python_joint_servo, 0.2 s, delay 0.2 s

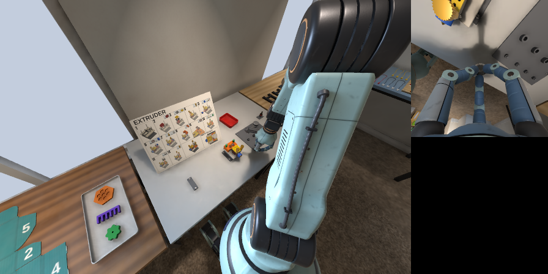R joints 54 16 128 16 30 17, 199 -304 863, 1 -1 -100, 11 -99 1, 12, tips 0 -10 147, 14 8 147, -13 7 147. Torso joints 221. Base. Head -36 51. Camera 36 165 1463, 51 -37 -78, -59 -81 0
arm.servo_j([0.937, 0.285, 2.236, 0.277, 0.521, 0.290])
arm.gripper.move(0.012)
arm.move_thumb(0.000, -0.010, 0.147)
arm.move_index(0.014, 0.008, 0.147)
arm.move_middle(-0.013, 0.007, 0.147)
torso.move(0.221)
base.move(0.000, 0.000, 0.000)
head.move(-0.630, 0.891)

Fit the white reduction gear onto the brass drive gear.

arm.servo_j([0.695, 0.123, 2.197, 0.177, 0.685, 0.236])
arm.gripper.move(0.000)
arm.move_thumb(0.000, -0.002, 0.143)
arm.move_index(0.003, 0.001, 0.141)
arm.move_middle(-0.002, 0.001, 0.141)
head.move(-0.628, 0.891)
